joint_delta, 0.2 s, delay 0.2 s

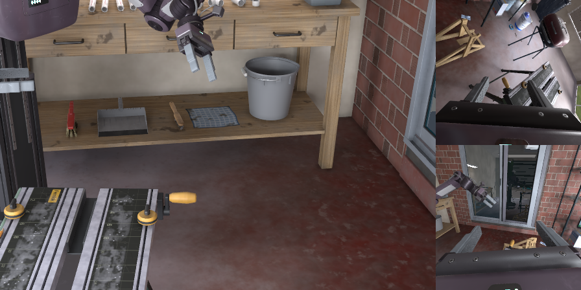R joints -32 40 51 119 -66 40 -146, 400 -308 1138, 57 82 -7, 82 -56 14, 110. L joints 25 38 -16 116 -67 -35 -60, 559 125 1059, 64 -45 -63, -4 -83 55, 76. Torso joints 786. Camera 1461 -1125 1667, -50 73 -47, 82 57 2

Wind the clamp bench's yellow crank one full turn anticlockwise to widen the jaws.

R500500502501499501501500 L723424315335389511752491 T499
